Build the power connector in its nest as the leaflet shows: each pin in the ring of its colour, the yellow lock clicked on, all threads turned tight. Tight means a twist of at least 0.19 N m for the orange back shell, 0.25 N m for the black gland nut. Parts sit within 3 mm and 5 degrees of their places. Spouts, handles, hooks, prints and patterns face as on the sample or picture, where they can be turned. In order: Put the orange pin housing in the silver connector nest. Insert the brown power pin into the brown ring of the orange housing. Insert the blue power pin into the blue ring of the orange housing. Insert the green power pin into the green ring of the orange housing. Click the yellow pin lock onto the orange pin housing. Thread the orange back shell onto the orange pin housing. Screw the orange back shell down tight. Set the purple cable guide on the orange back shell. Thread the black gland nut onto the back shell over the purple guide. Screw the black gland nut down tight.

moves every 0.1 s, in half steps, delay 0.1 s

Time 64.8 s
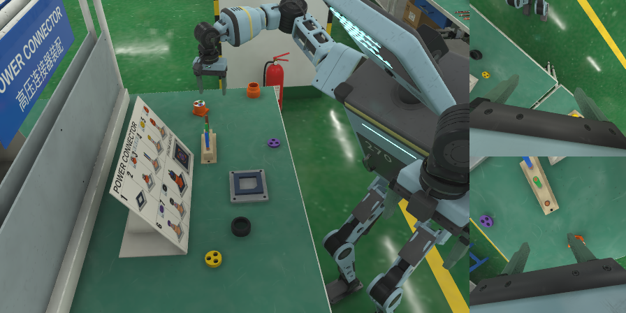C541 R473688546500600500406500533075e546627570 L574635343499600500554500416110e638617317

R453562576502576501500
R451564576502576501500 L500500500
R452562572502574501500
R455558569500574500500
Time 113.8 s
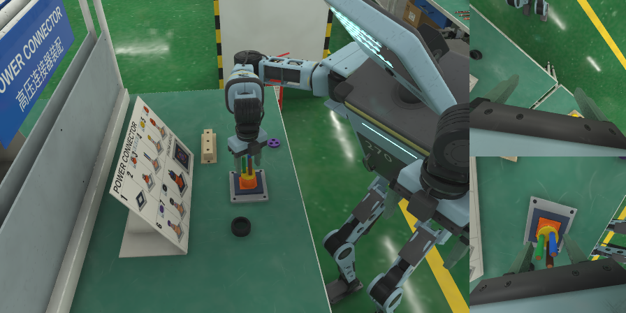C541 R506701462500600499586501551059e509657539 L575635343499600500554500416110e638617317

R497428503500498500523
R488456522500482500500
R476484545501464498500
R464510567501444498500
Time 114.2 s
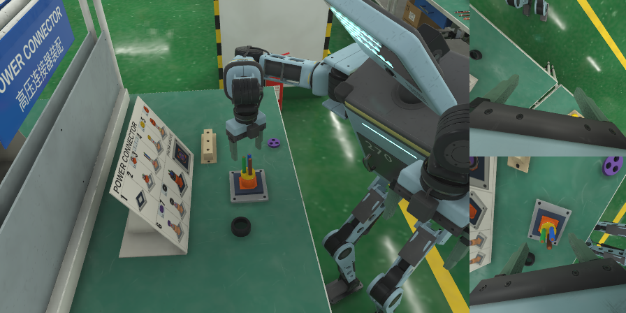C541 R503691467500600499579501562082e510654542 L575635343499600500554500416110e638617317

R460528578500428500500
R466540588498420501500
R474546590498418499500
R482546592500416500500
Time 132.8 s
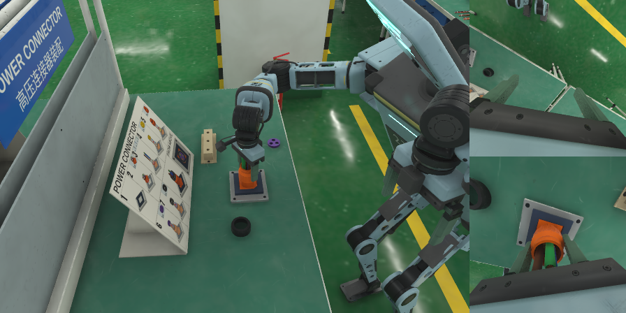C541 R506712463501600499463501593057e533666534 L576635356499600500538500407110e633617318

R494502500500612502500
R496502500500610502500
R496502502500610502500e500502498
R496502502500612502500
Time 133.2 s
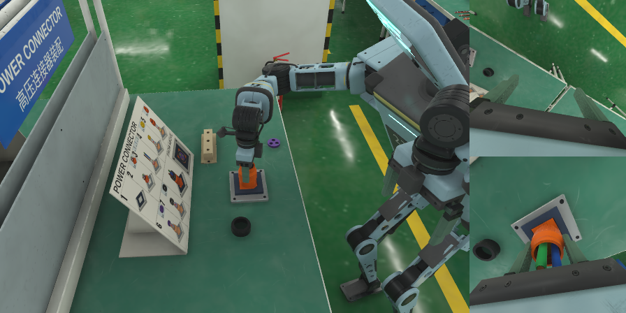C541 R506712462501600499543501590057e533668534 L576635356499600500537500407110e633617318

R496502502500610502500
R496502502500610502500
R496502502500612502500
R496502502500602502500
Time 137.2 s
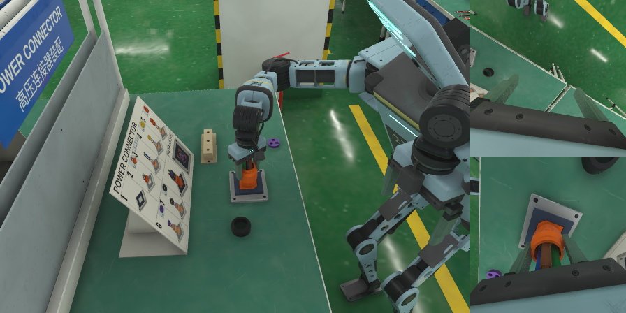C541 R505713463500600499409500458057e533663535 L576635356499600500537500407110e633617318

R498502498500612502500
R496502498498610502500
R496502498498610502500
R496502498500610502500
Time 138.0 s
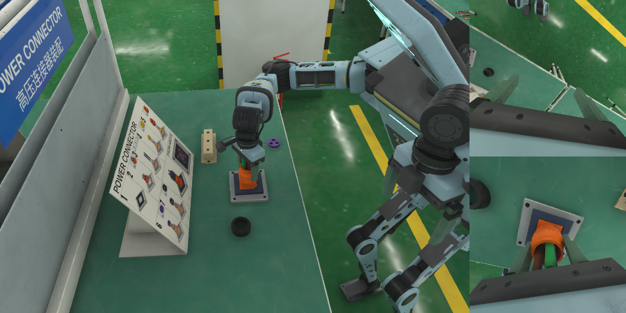C541 R506713463501600499464501593057e533666534 L576635356499600500537500407110e633617318

R494502500500612504500
R494502500500610502500
R494502502500610502500
R494502502500610502500e500502502
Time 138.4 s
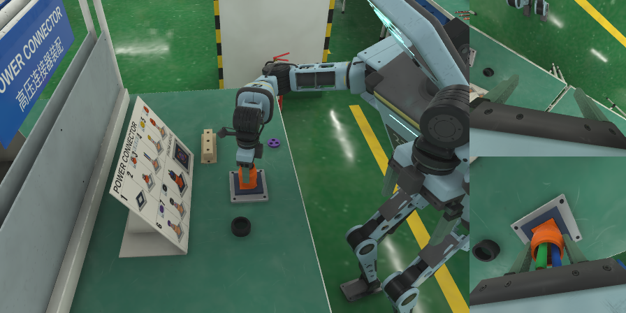C541 R506713462501600499543500590057e533668534 L576635356499600500538500407110e633617318

R494502502500610502500
R494502502500610502500
R496502502500612502500
R496502502500604502500
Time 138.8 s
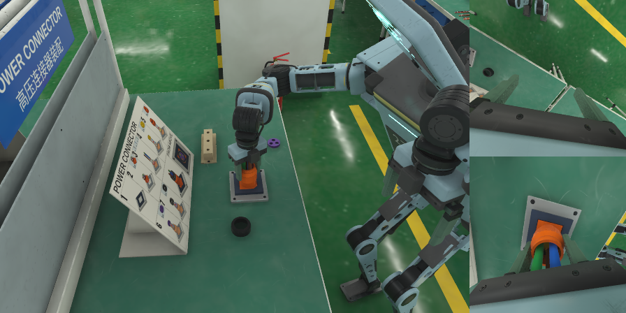C541 R506713462500600499595500531057e533669534 L576635355499600500538500407110e633617318

R496502504500566502500
hold
hold
hold
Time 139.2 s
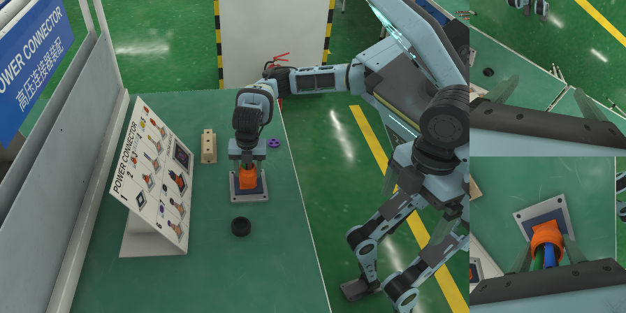C541 R505713462500600499600500492057e534670534 L576635355499600500537500407110e633617318

R498502502500456502510
R498502502500410502508
R498500500500390500500
R498498500502388500500e498484502
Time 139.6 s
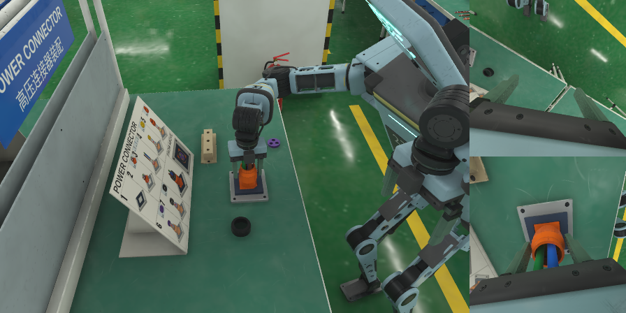C541 R505713463500600499594501533065e534670534 L576635356499600500537500407110e633617318

R500500500500390500500
R500500500500390500500
R500500502500392500500
R500500500500390500500
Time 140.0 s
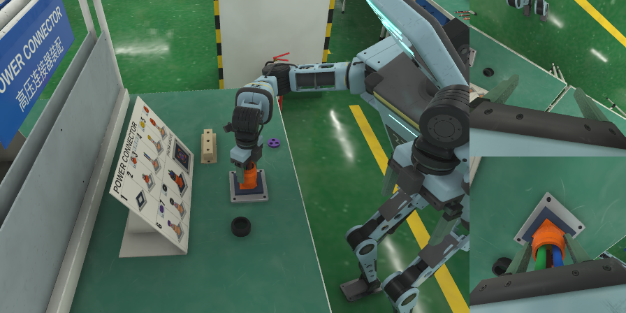C541 R505713463500600499540501591065e533667534 L576635356499600500537500407110e633617318

R500500500500390500500
R500500500500390500500
R500500500500390500500e498486502
R500500500500390500500
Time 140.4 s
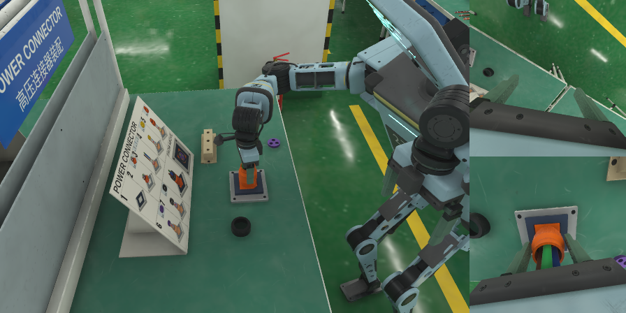C541 R505713463500600499461501592065e533666535 L576635356499600500537500407110e633617318

R500498500500392500500
R500500500500390500500
R500500500500390500500
R500500500500390500500
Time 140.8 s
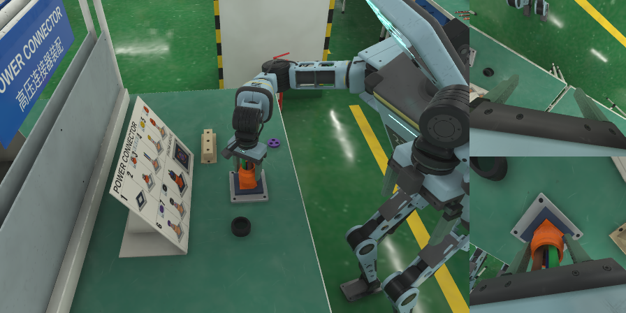C541 R505713463500600499407500536065e533664535 L576635356499600500537500407110e633617318

R500500500500390500500
R500500500500390500500
R500500500500392500500e498488500
R500500500502392500500
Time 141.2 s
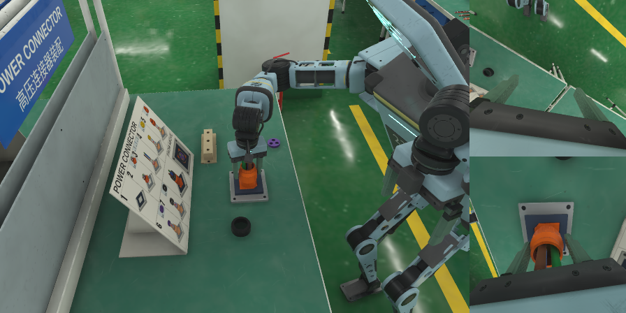C541 R505713463500600499410499457065e533663535 L576635356499600500537500407110e633617318

R500500500502390500500
R500500500500390498500
R500500500500390498500
R500500500500390500500
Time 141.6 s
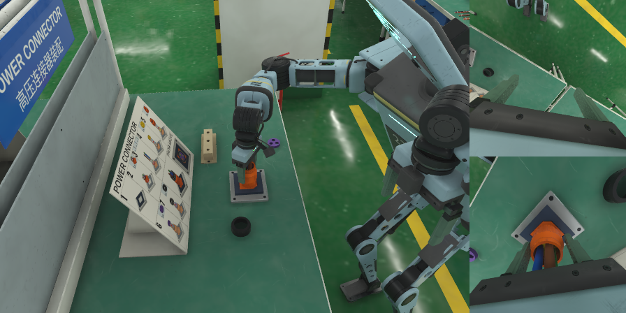C541 R505713463500600499470499405065e533662535 L576635356499600500537500407110e633617318

R500500500500390500500
R500500500500404500486e500490502
R500500500500480500500
R500500500500562500500
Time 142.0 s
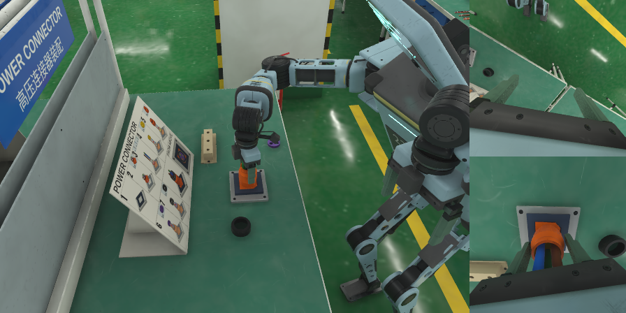C541 R505713463500600499538499407057e533661535 L576635356499600500537500407110e633617318

R500500502500602500500
R500500500500610500500
R500500500500608500493
R498500500500608500504
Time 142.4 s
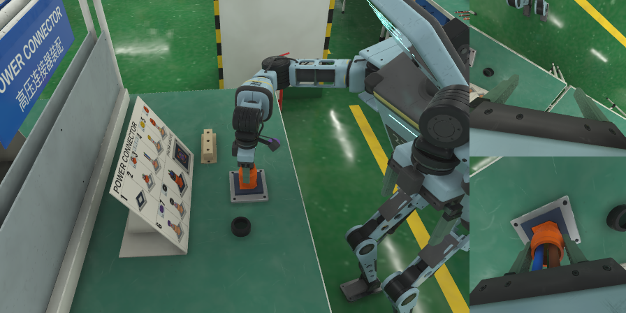C541 R505713463500600499467499405057e533663535 L576635356499600500537500407110e633617318

R498500500500608500500
R498500500500610502500e500500500
R498500498500610502500
R498500498500610502500
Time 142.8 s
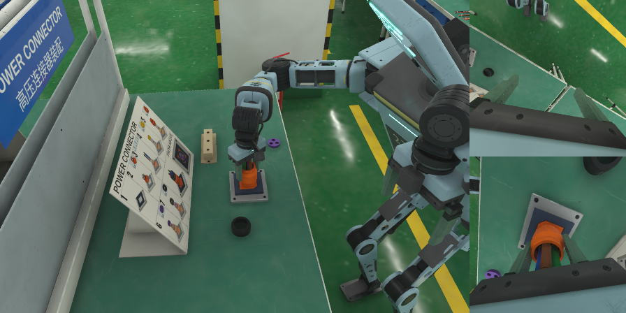C541 R505713463500600499409500458057e533663535 L576635356499600500537500407110e633617318

R498500498500608502500
R496500500500608502500
R496500498500610502500
R496500500500608502500e500502500
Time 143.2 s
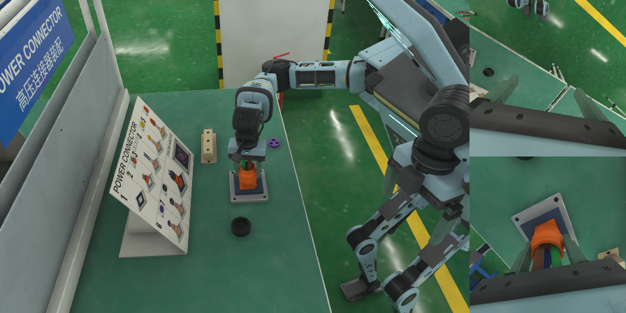C541 R506713463501600500407501536057e533665534 L576635356499600500537500407110e633617318

R496500500500610502500
R496500500500608504500
R496500500500608504500
R494500500500610502500
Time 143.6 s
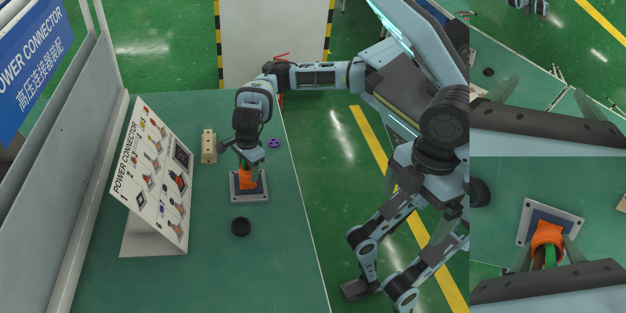C541 R506713463500600499461501592057e533666535 L576635356499600500538500407110e633617318

R494500500500610502500
R494500500502610502500e500502500
R496502502500608502500
R496502502500610502500
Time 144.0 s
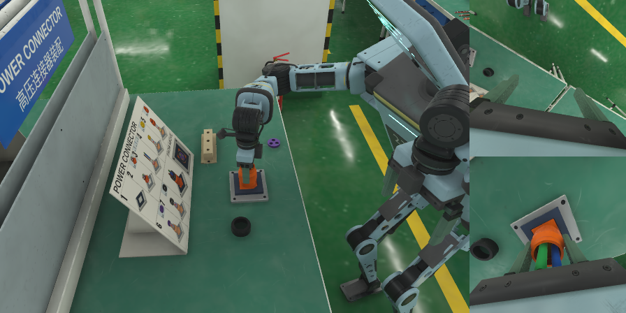C541 R506713462501600499539500592057e533668534 L576635356499600500537500407110e633617318

R496500502500612502500
R496500502500606502500
R498500498500574502500
R498500498500540502500
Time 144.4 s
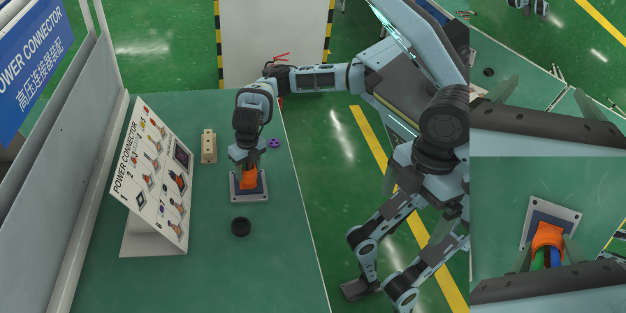C541 R505713463500600499591500542058e534669534 L576635356499600500537500407110e633617318

hold
R496500498498508500500
hold
hold
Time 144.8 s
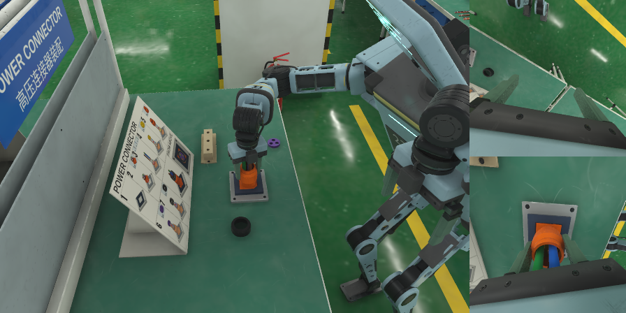C541 R505713463500600499595500533057e534670534 L576635356499600500537500407110e633617318

R498500498500538502500
R496500498500570502500
R496500498500558502500
R496500498500536502500
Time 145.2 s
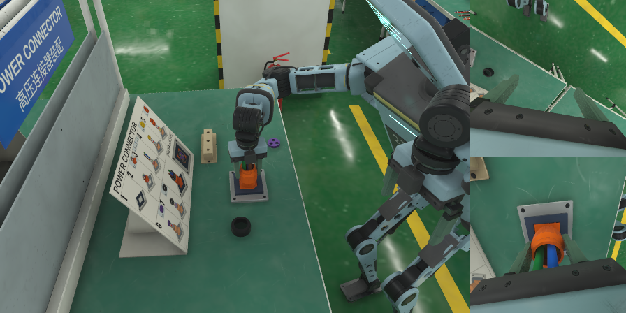C541 R506713463500600500600500505058e534671533 L576635356499600500537500407110e633617318

hold
hold
hold
R496500500498468500510e500490504
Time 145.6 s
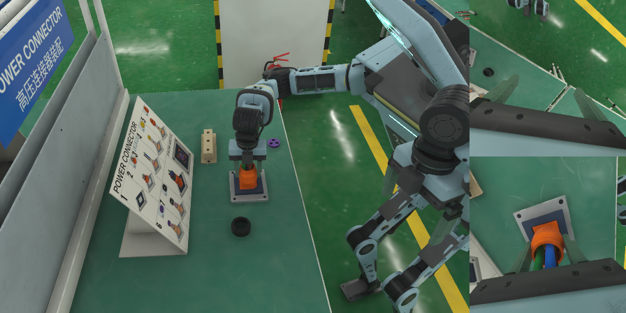C541 R506713463500600500600500496057e534671533 L576635356499600500537500407110e633617318

R496500500498432500508
R496500500500414502500
R500502500500412502500
R500500500500412500500
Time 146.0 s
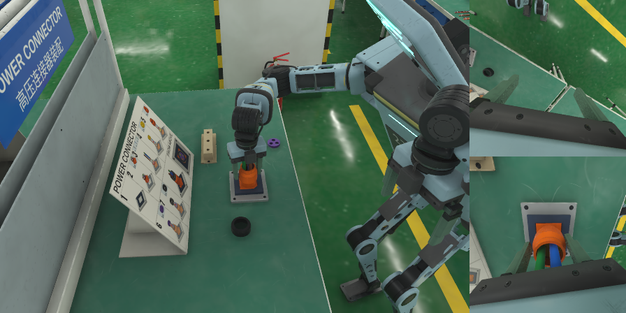C541 R505713463500600499590501543065e533669534 L576635356499600500537500407110e633617318

R500500500500422500485
R500500500500480500500
R498500498500540502500
R498500500500570500500
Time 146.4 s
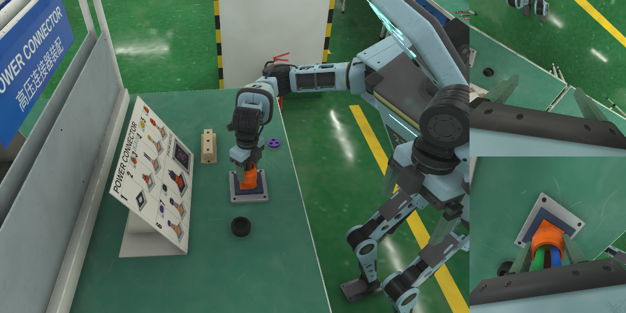C541 R505713463500600499572500569057e534669534 L576635356499600500537500407110e633617318

R498500498498572500492e500500500
R498500496498554502500
R498500498500534502500
R496500498500520502500
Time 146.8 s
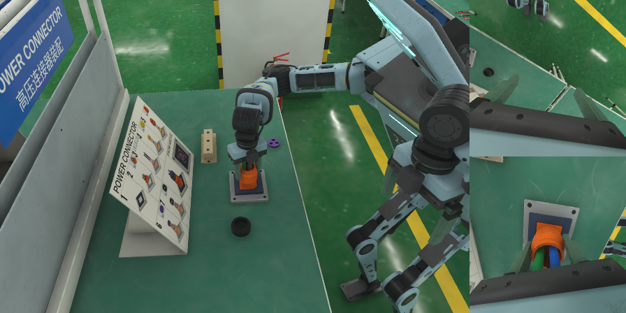C541 R506713463500600500593500536057e534669534 L576635356499600500537500407110e633617318

hold
R496500498498506500500
hold
hold
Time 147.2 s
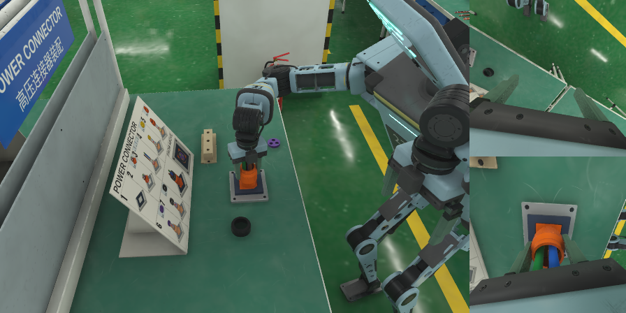C541 R505713463500600500595500532057e534669534 L576635356499600500537500407110e633617318

R498500498500542502500
R498500498500572502500
R496500498498562502500
R496500500498538502500
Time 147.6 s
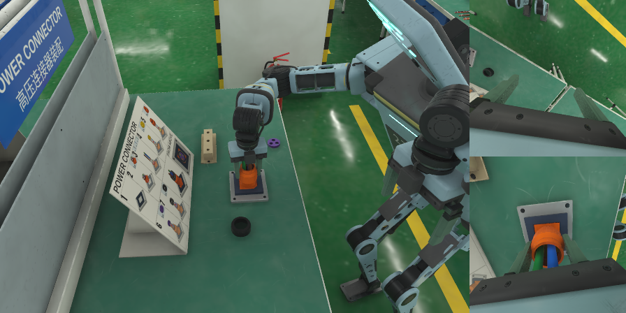C541 R506714463500600500600500505058e534670534 L576635356499600500538500407110e633617318

R496500500500520502500
hold
R496500498500508500500
hold
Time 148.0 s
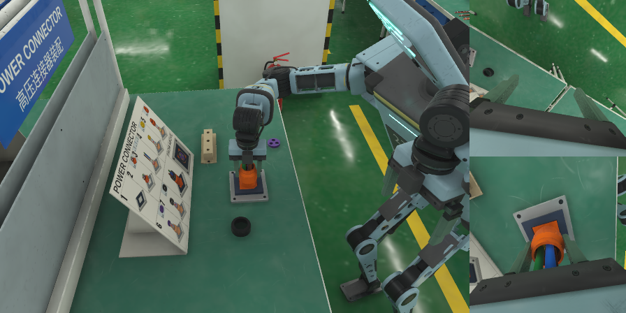C541 R506714463500600500600500495057e534670534 L576635356499600500537500407110e633617318

hold
R496500500500468502510
R496500500500432502508
R498500500500416500500
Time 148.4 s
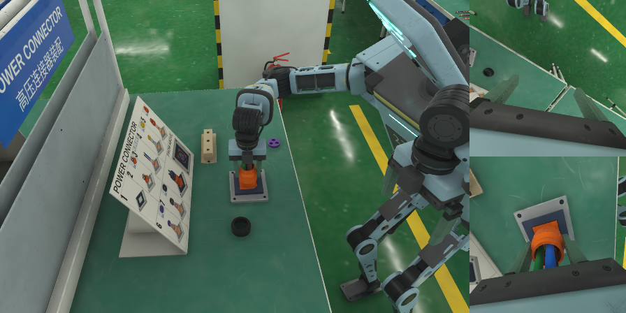C541 R505714463500600500599500511067e534670534 L576635356499600500537500407110e633617318

R500500500500412500500
R502500500500412500500
R502500500500422500482
R500500500500478500500e498492500
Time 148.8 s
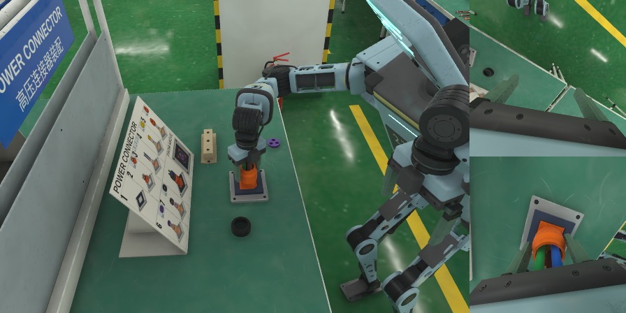C541 R505713463500600499573501569058e534669534 L576635356499600500537500407110e633617318

R496500500500540500500
R498500500500570500500
R498500498500572500500
R498500496498556502500
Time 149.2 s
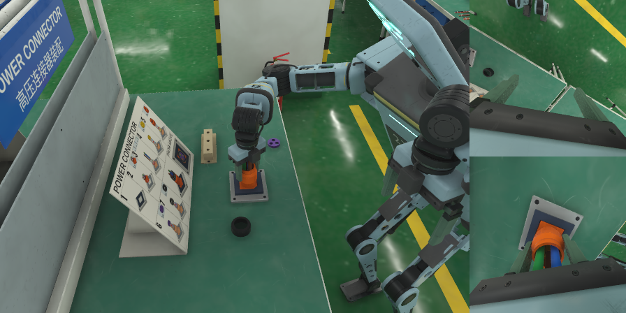C541 R505714463500600500586500550058e534669534 L576635356499600500537500407110e633617318

R496500498498538502500
hold
R496500500500510500500
hold
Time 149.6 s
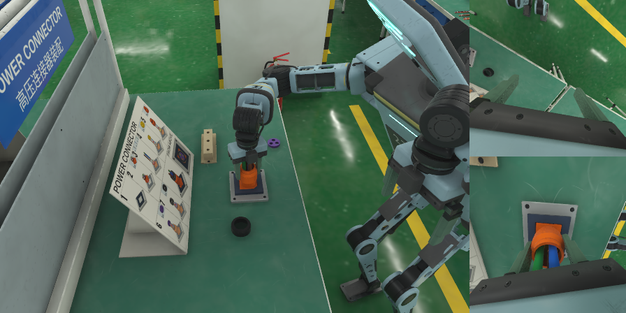C541 R506714463500600499594500533057e534669534 L576635356499600500537500407110e633617318

hold
R498500498500542502500
R498500498500574502500
R496500498498564502500
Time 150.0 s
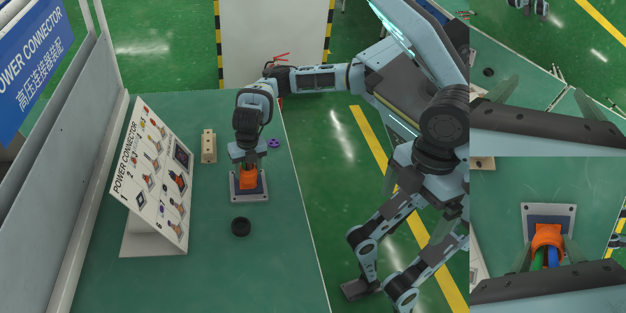C541 R506714463500600500599500517057e534670534 L576635356499600500537500407110e633617318

R496500498498540502500
R496500500500520502500
hold
hold
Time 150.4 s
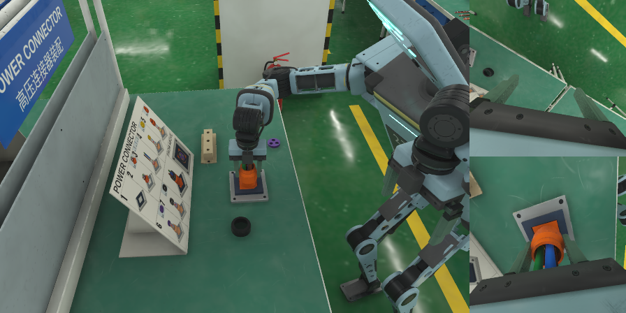C541 R506714463500600499600500495057e534671534 L576635356499600500537500407110e633617318

R496500500500470500510
R496500500500432500508
R496500500500414502500e498486504
R500500500500412500500
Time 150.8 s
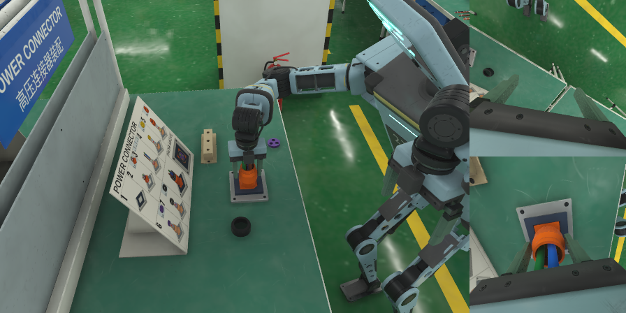C541 R505714463500600499596500527065e533669534 L576635356499600500537500407110e633617318

R500498500500412500500
R500500500500424500479
R500500500500480500500
R498500500500540500500
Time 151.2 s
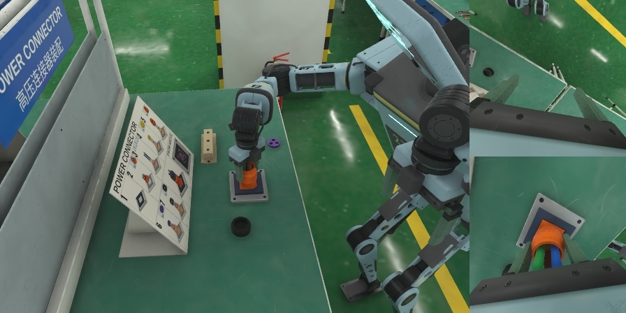C541 R505713463500600499567501574057e533668534 L576635356499600500537500407110e633617318

R498500500500568500500
R498500500500572502500
R498500496498556502500
R498500498498536502500
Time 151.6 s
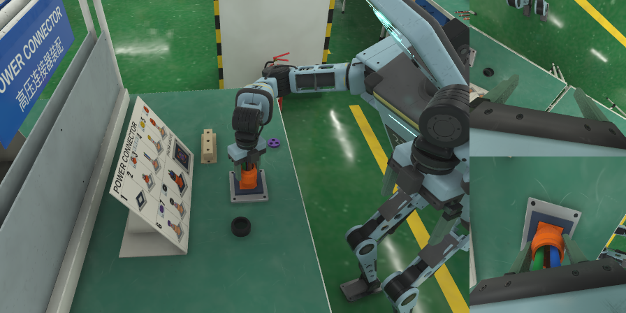C541 R505713463500600500591500541058e533669534 L576635356499600500537500407110e633617318

R496500498498518502500
hold
hold
R498500498500542502500
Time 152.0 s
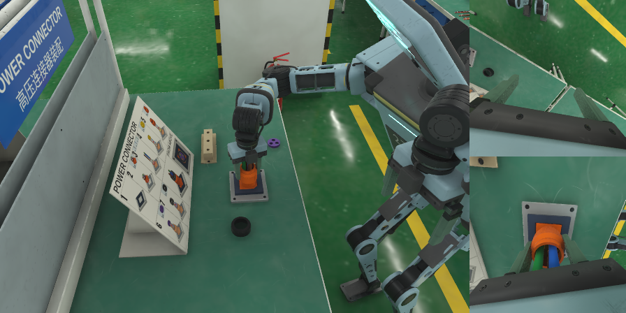C541 R505713463500600500595500533057e534670534 L576635356499600500537500407110e633617318

R498500498500574502500
R496500498498564502500e500500500
R496500500498540500500
hold
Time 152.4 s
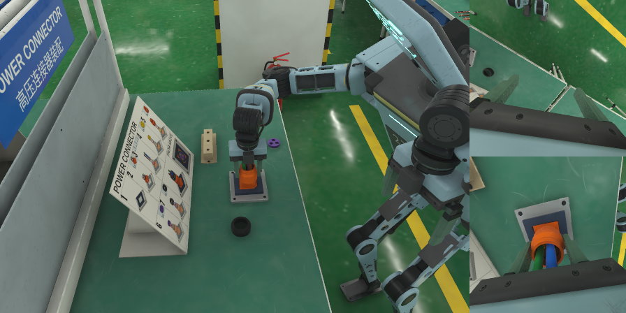C541 R506713463500600499600500498058e534670534 L576635356499600500537500407110e633617318

R496500500500510502500
hold
hold
R496500500500468502510
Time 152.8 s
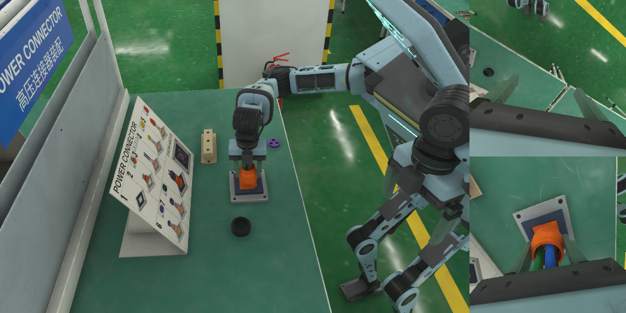C541 R506713463500600499600500494057e534670534 L576635356499600500537500407110e633617318

R496500500500432500508
R498500500500414500500
R500500500500412500500
R500500500500412500500
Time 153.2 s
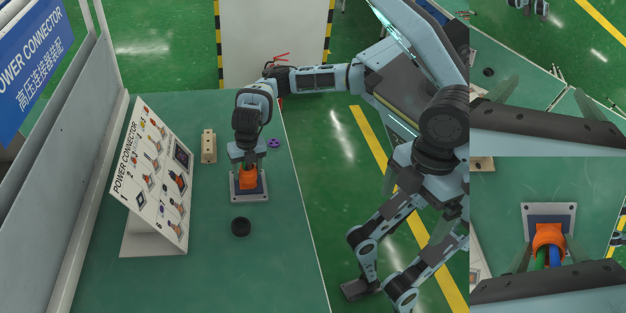C541 R505713463500600499591500542065e533669534 L576635356499600500537500407110e633617318

R500500500500422500476
R500500500500478500500
R498500500500540502500e500496502
R498500500500570502500
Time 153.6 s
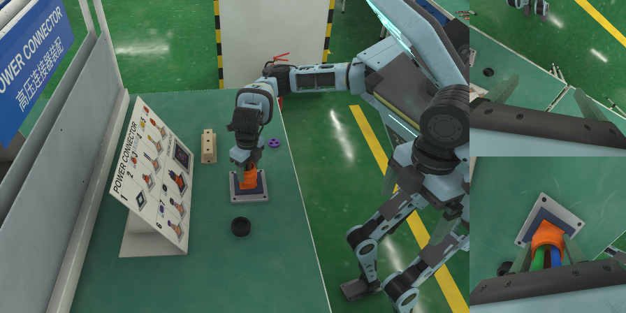C541 R505713463500600499572500570057e533668534 L576635356499600500537500407110e633617318

R498500500500574502500
R498500496498556500500
R498500498498536502500
R496500498498518502500
